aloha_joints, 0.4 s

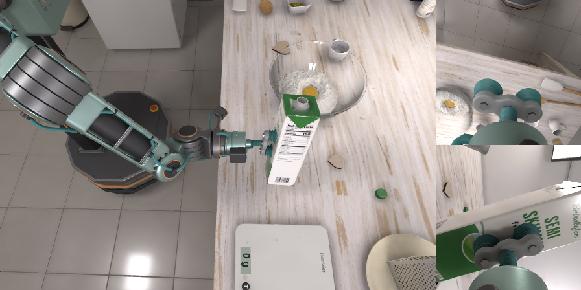R joints 103 39 6 83 -58 46 7, 714 -435 979, 100 0 1, -1 28 96, 0. L joints 150 -7 40 88 30 -61 12, 514 -1 1179, 0 0 -100, 0 100 0, 40. Torso joints 697. Camera 635 -738 1562, -7 45 -89, 100 4 -6
[2.611, -0.128, 0.698, 1.528, 0.521, -1.065, 0.206, 1.00, 1.791, 0.681, 0.112, 1.444, -1.016, 0.799, 0.130, 0.00, 0.697]

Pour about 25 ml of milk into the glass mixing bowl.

[2.614, -0.125, 0.699, 1.533, 0.521, -1.062, 0.207, 1.00, 1.819, 0.558, 0.095, 1.388, -0.874, 0.859, -0.007, 0.00, 0.698]
